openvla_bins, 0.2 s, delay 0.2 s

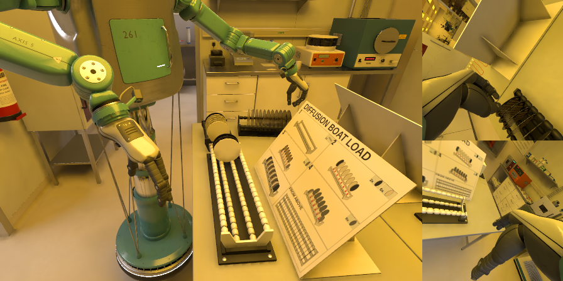R -129 88 459, -1 87 50, 75 33 -57, 96, tips 15 -12 123, 21 106 124, 4 106 125. L 364 -168 1010, -14 77 62, -99 -16 -1, 7, tips 14 -35 124, 21 -57 125, 4 -57 125. Base. Camera 517, 1 -87 -50

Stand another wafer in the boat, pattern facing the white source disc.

128 128 128 128 128 128 255 128 128 128 128 128 128 128 128 128 128 132 131 128 127 127 19 128 128 128 128 128 128 128 128 128 128 128 128
